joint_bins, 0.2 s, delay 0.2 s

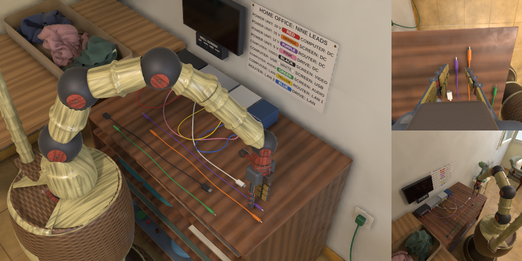R joints 41 25 40 76 0 39 49, 489 -401 745, -1 1 -100, -100 0 1, 44. Torso joints 131. Base. Camera -301 -990 2063, 46 53 -71, 73 -68 -2

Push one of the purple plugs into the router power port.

128 131 129 127 127 126 132 41 128 128 128 128
